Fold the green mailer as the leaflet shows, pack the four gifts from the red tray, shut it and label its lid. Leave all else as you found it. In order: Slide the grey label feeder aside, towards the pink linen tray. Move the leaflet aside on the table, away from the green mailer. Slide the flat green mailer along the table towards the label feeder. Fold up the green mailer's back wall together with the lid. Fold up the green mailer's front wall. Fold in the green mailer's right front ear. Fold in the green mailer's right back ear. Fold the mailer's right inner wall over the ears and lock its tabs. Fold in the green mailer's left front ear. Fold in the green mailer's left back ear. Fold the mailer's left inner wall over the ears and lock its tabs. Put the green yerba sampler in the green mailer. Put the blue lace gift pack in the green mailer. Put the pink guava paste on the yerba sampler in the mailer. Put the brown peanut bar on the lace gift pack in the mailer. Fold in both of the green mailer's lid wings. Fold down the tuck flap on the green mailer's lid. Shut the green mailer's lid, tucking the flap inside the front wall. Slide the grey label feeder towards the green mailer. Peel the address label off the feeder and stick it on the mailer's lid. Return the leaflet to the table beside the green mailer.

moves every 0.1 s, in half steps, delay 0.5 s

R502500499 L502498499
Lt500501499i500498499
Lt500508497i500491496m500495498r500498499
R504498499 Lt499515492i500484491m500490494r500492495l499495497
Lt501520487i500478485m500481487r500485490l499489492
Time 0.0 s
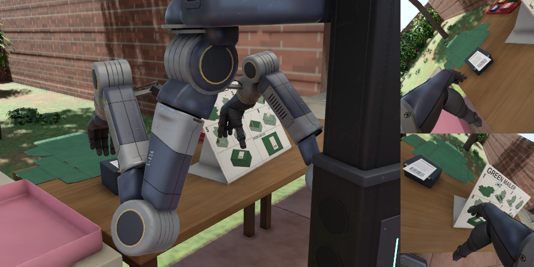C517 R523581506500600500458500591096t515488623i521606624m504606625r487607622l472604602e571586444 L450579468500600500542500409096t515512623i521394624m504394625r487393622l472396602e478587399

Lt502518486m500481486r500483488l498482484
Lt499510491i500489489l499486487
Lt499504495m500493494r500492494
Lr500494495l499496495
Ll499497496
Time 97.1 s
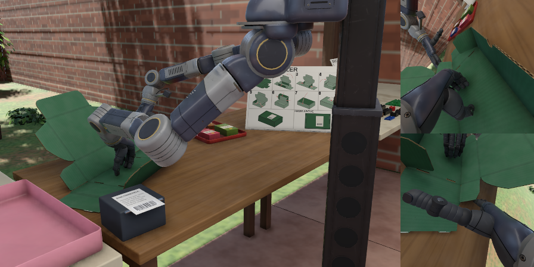C517 R444614620514598513427519434096t623504533i525640601m505653602r483642601l462622587e525537616 L437616545483598510468504405049t510483622i519419625m504418625r487417622l472416609e479565455

Ri499497503
R502502499500498500500i498492509
R525504505497490503500i497494507
R550508510494482505500i498495506e550504541
R558508503491476508500i499496504e558506540
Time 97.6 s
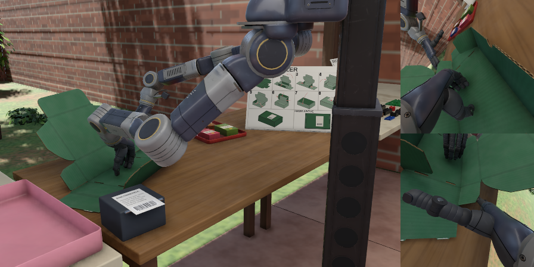C517 R444614620514598513427519434096t623504533i528645595m505653602r483642601l462622587e524537616 L437616545483598510468504405049t510483622i519419625m504418625r487417622l472416609e479565455

R549504487489472509500i501499502
R530494461491476508500i503502498
R514484439494486502500i506507493
R502482425499502498500i506506493
R497486422503518497500i505505493e508478512
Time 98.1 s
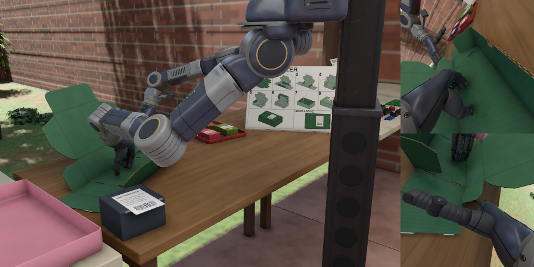C517 R449615620511599511432516429096t623504533i524638603m505653602r483642601l462622587e530538620 L437616545483598510468504405049t510482622i519419625m504418625r487417622l472416609e479565455

R502490425508534494500i502504495e503460513
R507492428509544489500i498504495m501501500e492442509
R505494425508550491500i497503497m502500500e475434498
R500496419506550492500i497500501m502501500e457432484
R493500430503542495500m502503497e452444475 Le504506505
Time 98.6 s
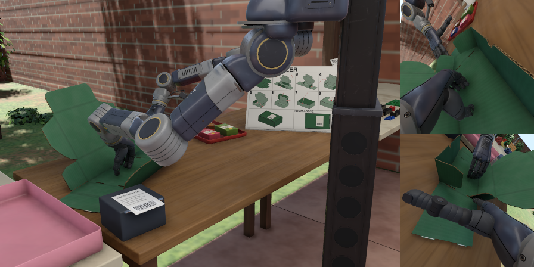C517 R456612609505600507442508419096t623504533i528641600m504653602r483642601l462622587e539539626 L437616545483598510468504405049t510483622i519419625m504418625r487417622l472416609e479565455

R488506445500534497500i499499501m502504495e458462472
R484508466499522498500m500504494
R487510485499510496500m499504494
R498502523499490498500m497505494
R510496555500470503500m495504494
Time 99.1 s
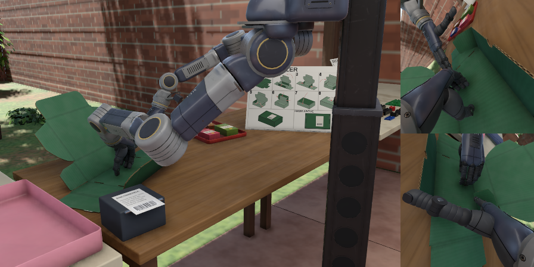C517 R458610588515598510416518449096t623504533i527644597m505652604r483642601l462622587e535523626 L437616545483598510468504405049t510483622i519419625m504418625r487417622l472416609e479565455

R512498576497458505500m495504494
R506502581494454505500m496503495e549554524
R498506569492458506500m499499501
R493508553495464507500m503495506
R492508541497472505500m507491512
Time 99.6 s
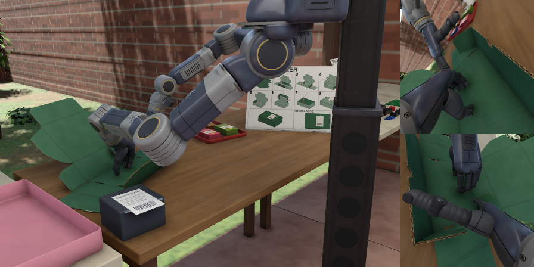C517 R456611584517598509412520457096t623504533i526641601m505657598r483642601l462622587e532522625 L437616545483598510468504405049t510482622i519419625m504418625r487417622l472416609e479565454

R493508532497478505500m506491511
R494506526497484503500m502497504
R495504525498486501500m498501498
R505502527500486500500m498503496
R517500533502488499500
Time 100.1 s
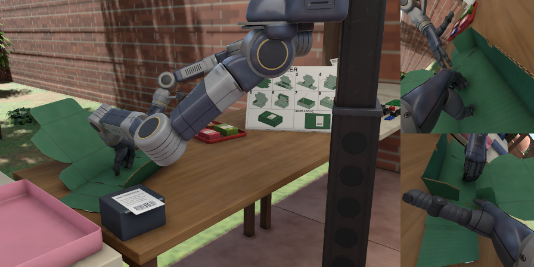C517 R457612602508599509432512427096t623504533i526641601m502656598r483642601l462622587e540535627 L437616545483598510468504405049t510482622i519419625m504418625r487417622l472416609e479565454

R533496533503490497500i500502497e522488513
R544492528505492496500e531478521
R533494517e526488515
R514498507
R501500502502500499500i500503496
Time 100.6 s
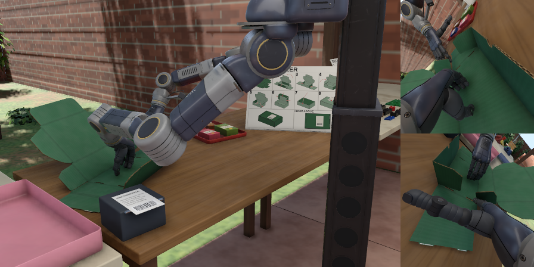C517 R457613610505600507444509417096t623504533i526641600m505652603r483642601l462622587e540538626 L437616545483598510468504405049t510482622i519419625m504418625r487417622l472416609e479565454

hold
hold
hold
R490496501495504504500 L494514490495494497500t505505502
R484490503491506508500 L483488483495486497500t505506502i502499500
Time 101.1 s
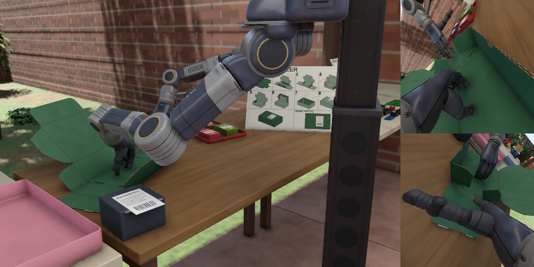C517 R465611615506599510448511415096t623504533i526640601m505653602r483642601l462622587e545536630 L437616545483598510468504405049t510482622i519419625m504418625r487417622l472416609e479564454

R480486504486508509500 L479476463499470498500t504507501i501499500m500498500r500498500l500498500
R477482501485510510500 L484470443502456499500t501505500i500498500m500497500
R476478497485512513500 L487476432502450496500r500498500e527510438
R473480496485512513500 L486484431502448496500l500499500
R468484496483512511500 L481494437500448497500i500499500r500499500
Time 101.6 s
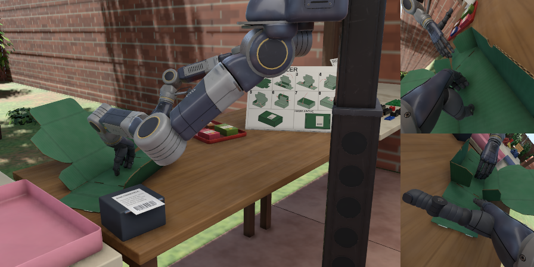C517 R464611616505599509447510416096t623504533i526640601m505653602r483642601l462622587e545536629 L436616544484598509470504405050t511482623i520417625m504418625r487417622l472416609e479564454

R465488493485510510500 L474498444499448496500
R467490489489508509500 L465500443498450494500
R472492482492506506500e480504488 L458502441498450494500
R478496477495502504500e483500489 L456508445498452494500
R484500474e484500490 L464514454499460496500
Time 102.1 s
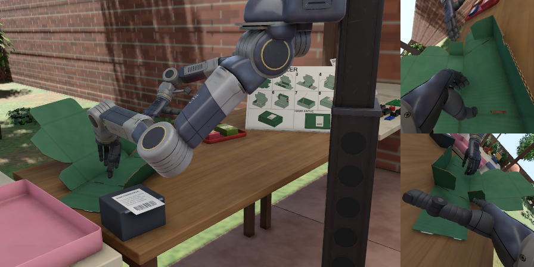C517 R455606616494600493438491422096t623504533i526640601m505653602r483642601l462622587e545541628 L430610528485599502514504401059t515490624i521416625m504416625r487415621l472413609e487568439

R487502475 L481524474499476498500
R489502475 L495530491
R492504475 L502530499
R495502478 L503522500
R497502487 L503520497
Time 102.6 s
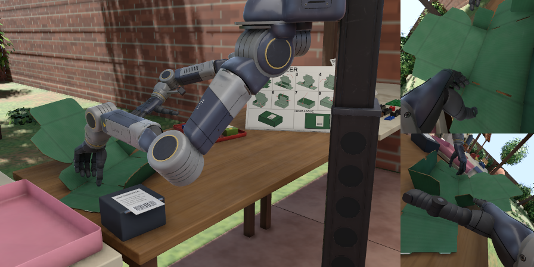C517 R447604611488598485435481426096t623504533i526640601m505653602r483642601l462622587e541542626 L420611513491599495557501418060t515490624i521415625m504415625r487415621l472413609e490570436

L503522497
Lt501501501
Li501498500
Lt502501501
hold
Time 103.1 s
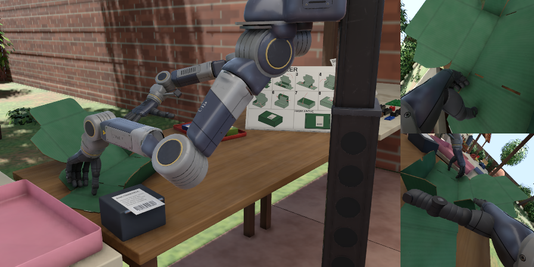C517 R444604605487598485435481426096t623504533i526640601m505653602r483642601l462622587e539543624 L418616511491599495563502422059t514490624i521416625m504415625r487415621l472413609e491571437

Li501497501
hold
R500498497 Li500496501
hold
R500498500
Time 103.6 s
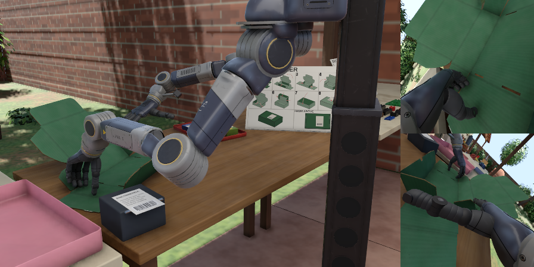C517 R444605605487598485435481426096t623504533i526640601m505653602r483642601l462622587e539543624 L418616511491599494563501422060t514491624i521417625m504415625r487415621l472413609e491571437

Lt502502500i500495500
hold
hold
R509508495 Li500494500
R519516492
R527514488i501503496
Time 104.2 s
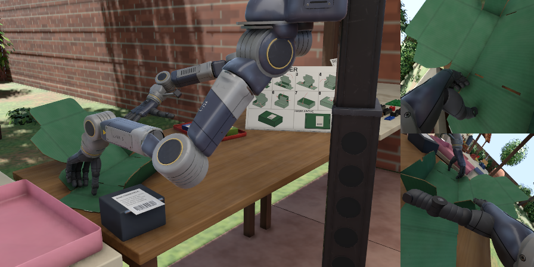C517 R444604605487598485435481426096t623504533i526641601m505653602r483642601l462622587e539543624 L418616511491599494563501422059t515491624i521417626m504415625r487415621l472413609e491571437

R532510486i502504495 Li501493500
R537508485i502504495e540500516 Lt503502501
R538506483i502504495e538496517
R535506483i502504495 Lt503503501e499500498
R534510484i500500499
R531512484500500500500i499497503m499501500r501499500 Lt503503500
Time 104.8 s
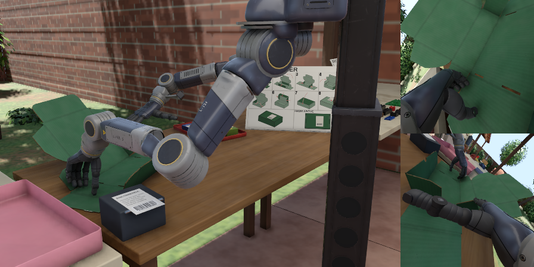C517 R449606603487598485435480426096t623504533i526642599m505653602r483642601l462622587e545545626 L418616511491599494563502422059t515490624i521417626m504415625r487415621l472413609e491571437

R527514485i498497504m499499502r503500499 Lt502503500i500497500
R524516485i499500500m498498503r504500499 Lt501497500i500502500m500501500
R520518486m498496504r506497502 Lt501491499i500505500m500503500
R511514488i500500499m497497503r507495505 Li500506500
Rm496499500r507496506 Lt501492500m500501500
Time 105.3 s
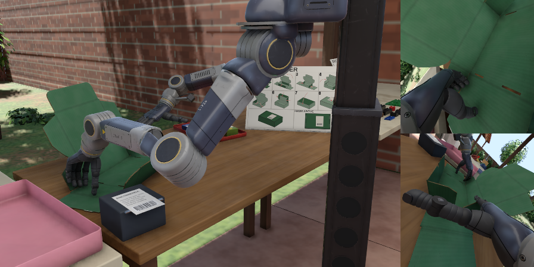C517 R458608600487598486435481426096t623504533i528646594m505653601r482642600l462622587e553545629 L418616511491599494563501422060t515490625i521415626m504415625r487415621l472413609e490570436

Ri500501499m496498501r507496505 Lt501494500i500505500m500499500
Ri500503497m495498502r506496505 Lt501496500i500504500m500498500
Rm495496504r504492508 Lt501497500i500503500
Ri500501499m495496505r502490510 Lt501498500m500498500
Rm496495506r501491509
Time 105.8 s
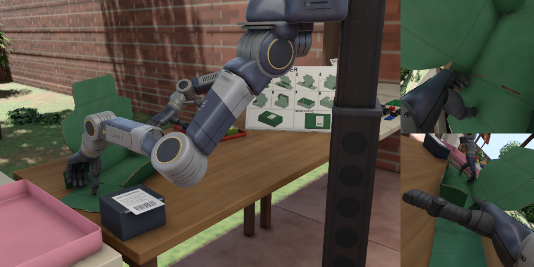C517 R463611597485598485435479427096t623504533i526642599m505654602r483644598l462622587e559548630 L418616511491599494563501422059t514490624i521414625m504418625r487415621l472413609e491571436

Rm497495506r499493507 Lt501499500i501502500m500498500
Rm498496505r498496504
Rm499498503r497499500
Rm500499502r497502497 Lm500490501
Rm502499501r498503495 Lm500489501
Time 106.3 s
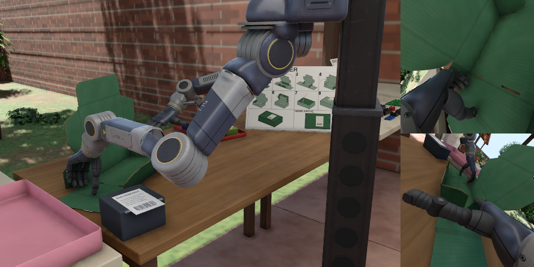C517 R464611596485598484435478427096t623504533i526643599m503653602r484643601l462622587e560549630 L418616511491599494563501422059t514490624i520414625m504418625r487415621l472413609e491571436

Rm503504494r499501498 Lm500489501
Rm503504494r501499501 Lm501489500
Rm502504494r503497504 Lm501489500
Rm500504494r504494507 Lm502489500
R500504500m498504494r505494507 Lm502489499
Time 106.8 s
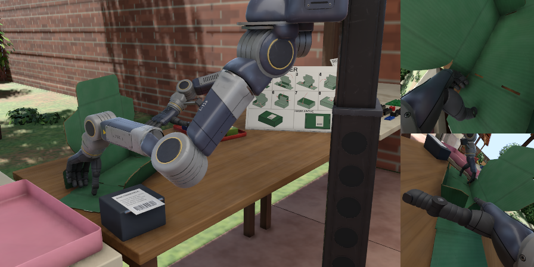C517 R464611596485598484436478427096t623504533i526643598m503654601r482643599l462622587e559549630 L418616511491599494563501422061t514490624i521414625m504414626r487415621l472413609e491571436

Rm495504494r505493508 Lm502489499
Rm498501498r503492509 Lm501489499
Rm500498502r501490510 Lm499489498
Rm501497504r497491509
Rm501500500r493494505
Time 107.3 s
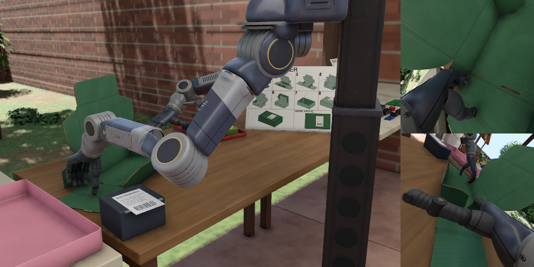C517 R463612596486598485435479427096t623504533i526643598m506657597r483645597l462622587e559549630 L418616511491599494563501422066t514490624i521414625m505404626r487415621l472413609e491571436

Rm500503495r489497502
Rm501504494r489499500
Rm501504494r491497501
Rm501504494r497497503
Rm500504494r505496505
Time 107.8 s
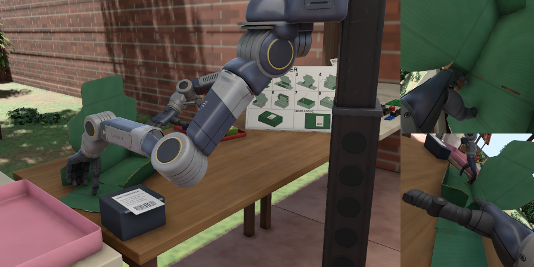C517 R464611596485598485436479427096t623504533i526643598m504655601r486642601l462622587e559549630 L418616511491599494563501422072t514490624i521414625m506392625r487415621l472413609e491571436

Rm500502497r512491509
Rm499499501r512490511
Rm499498502r512489511
Rr508489509
Rm500502497r504490509
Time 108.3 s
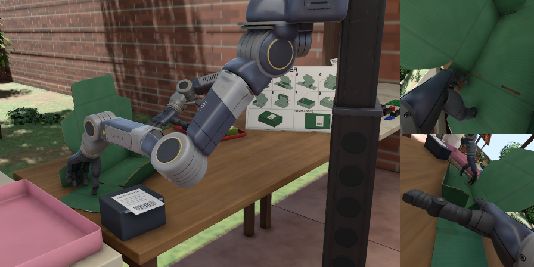C517 R464612596486598485436479426096t623504533i526643598m505658597r475645596l462622587e559549630 L418616511491599494563501422073t514491624i521414625m505391625r487415621l472413609e491571436

Rm500504494r497498502
R496500495m500504494r493506495
R494496492m501504494r493508493
R492490491m501504494
R492484494m501504494r496508492e490484503
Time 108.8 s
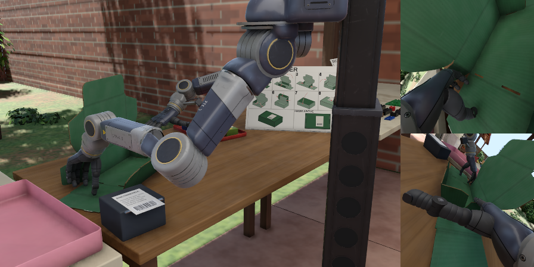C517 R464612596486598485435479427096t623504533i526643598m504655600r491635607l462622587e559549630 L418616511491599494563501422073t514491624i521414625m505390625r487415621l472413609e491571436

R492480496m500501498r496508491e491480505 Lm500489496
R494476500m499498503r497506492
R497480500m499495507r501500500
R497488500m499494508r502497504 Lm500489496
Rm500496505r503495506 Lm501489496
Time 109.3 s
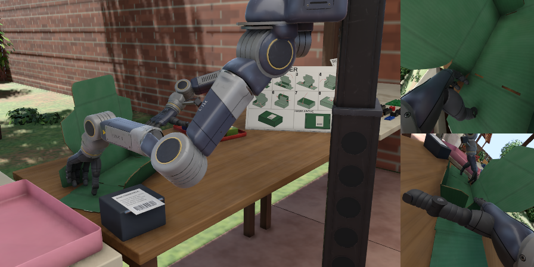C517 R463611595487598485435480426096t623504533i526643598m505659595r483641602l462622587e558547630 L418616511491599494563501422073t514491624i521414625m505390625r487415621l472413609e491570436

Rm500497503
Rm500499501r501498502
hold
hold
hold
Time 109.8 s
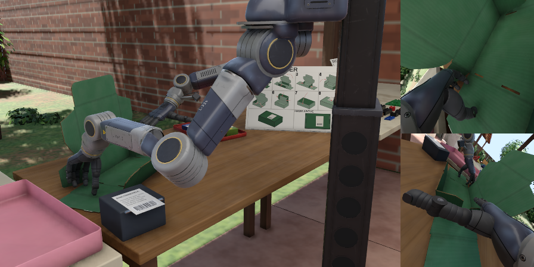C517 R462606595487598486435481426096t623504533i526643598m504655600r482645597l462622587e557544631 L418616511491599494563501422074t514490624i521413625m505388624r487415621l472413609e491570436

hold
R500502500
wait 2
Lm500489496r500498500
Lr500489499
hold
Lm500489495r500489499
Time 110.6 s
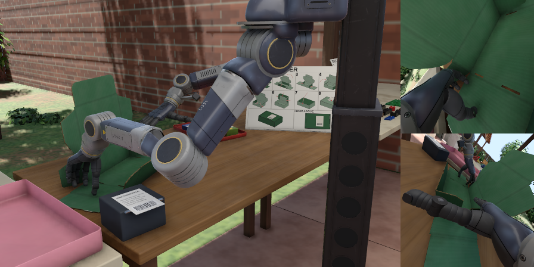C517 R462606595487598485435481426096t623504533i526643598m504654602r483642601l462622587e557544631 L418616511491599494563501422075t514490624i521413625m505386624r487415621l472413609e491570436

Lr499489498
Lr499489498
Lm499489495r499489497
Lr499489497
Lr500491497
hold
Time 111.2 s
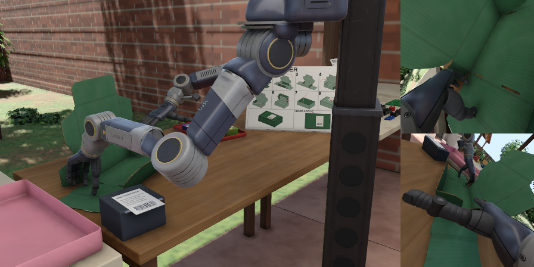C517 R462606595487598485435481426096t623504533i526643598m504654602r483642601l462622587e557544631 L418616511491599494563501422076t514490624i521413625m505384623r487403621l472413609e491570436

hold
R507492515505498496500 Lt501502501i500502501m499519503r501521506
R516484531509496492500 Lm499523503r501525506
R524476547514494488500 Lr501522504
R529472556518490485500e499446514 L505516496m500512500r501514501
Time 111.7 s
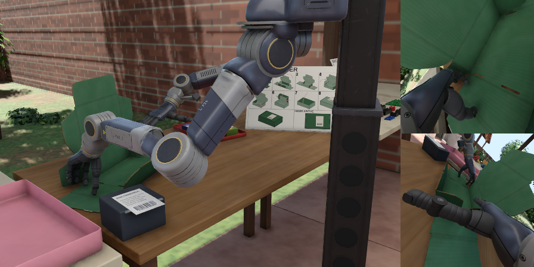C517 R462606595487598486435481426096t623504533i526643598m504654602r483642601l462622587e557544631 L418616511491599494563501422076t514489624i521413625m505383623r486386616l472413609e491570436

R530470561521488482500e492438512 L516488494m500511499r500505500
R529472562526488481500e485442507 L530454498500498497500t501495500i500503500m500499500r500504500
R526482559527486482500e476450502 L550436518507490499500t501484499i500509499m500499500
R524492553527484482500 L571440537512482498500t502475497i500513499m500501500
R520506549528482484500 L582442551510478494500t500505500i500497500
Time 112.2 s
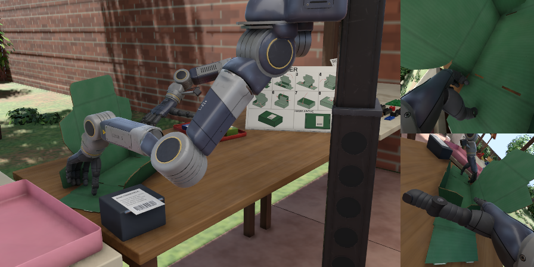C517 R466602604494600493437491423096t623504533i526643598m504653602r483642601l462622587e558536634 L418616511491599494563501422066t514491624i521416625m504405626r487409621l472413609e491570436

R515516545530482483500 L580440558508478491500m500505500
R512518539530486483500 L573444572503480485500t499515501i500492500m501500500
R513512534531490484500 L570448574500482482500t500507500i500497500m500503500e448476559
R516504531532492486500 L585466541501484486500m500503500e481492537
R518498527534494484500 L599490500502482493500e525522508
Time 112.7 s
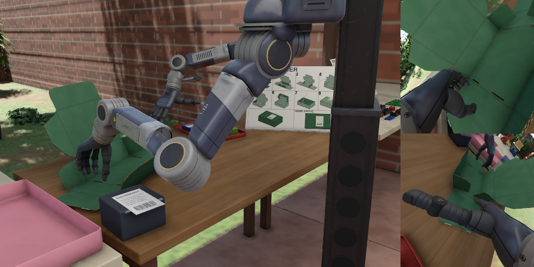C517 R474598621510598518449520416096t623504533i526643598m504653602r483642601l462622587e553524634 L430604516494600499570504429041t516474623i521425625m504410625r488414621l472413609e494574436

R518492519534496484500 L585518480503482497500
R516492516532496486500 L554538480502484499500
R510492512528498490500e471478485 L522550489500488500500
R506496510519498492500e474478485 L502550499500490500500
R505496506512498495500e485490492 L494534502
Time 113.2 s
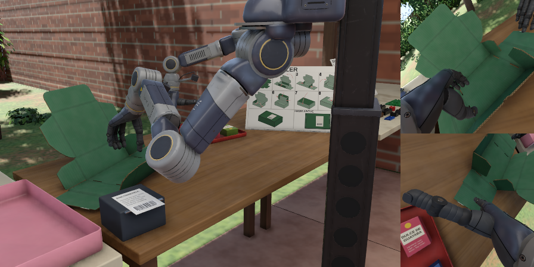C517 R477601632520588543463548421096t623504533i526643598m504653602r483642601l462622587e546518632 L450592531505600501581497441060t515490624i521416625m504414625r488414621l472413609e488572446

R503498500 L497514500
hold
hold
hold
hold
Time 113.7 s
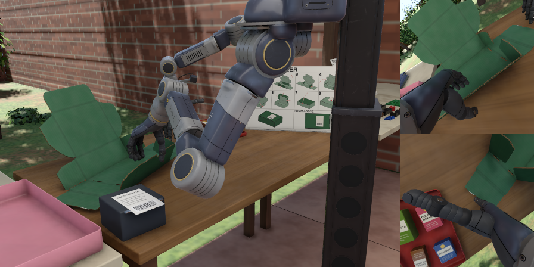C517 R481599637529570566472572436096t623504533i526643598m504653602r483642601l462622587e539511629 L462601528505600504588497453060t515491624i521416625m504415625r488414621l472413609e501581444

hold
R503498497 L500500497
hold
R503496497
L502500499
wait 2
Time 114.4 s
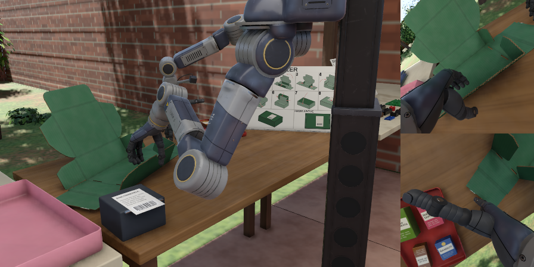C517 R481599638529568567473573437096t623504533i526643598m504653602r483642601l462622587e539511628 L462603529505600503588497453060t515491624i521416625m504415625r488414622l472413609e502582444

L499504498499500498500t500495500i500505500m500505500r500505500l500506500
L496508501
L494512502497500497500t500495500i500505500m500505500r500505500l500506500
L493512501t500496500i500505500m500505500r500505500l500506500
L493514501497502497500t500496500i500505500m500505500r500505500l500506500
